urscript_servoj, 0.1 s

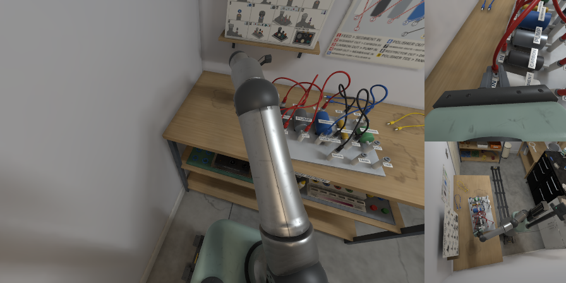R joints -35 52 -21 61 -32 68 98, 716 135 928, 32 -65 -69, -90 -44 0, 13. Torso joints 419. Base. Camera 2 173 1422, 56 19 -80, 32 -95 0
servoj([-0.6150, 0.9102, -0.3679, 1.0701, -0.5629, 1.1928, 1.7131])
rq_move(224)
set_torso([0.419])
set_base([0.000, 0.000, 0.0000])

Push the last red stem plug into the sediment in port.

servoj([-0.6159, 0.9158, -0.3687, 1.0748, -0.5629, 1.1859, 1.7196])
rq_move(255)
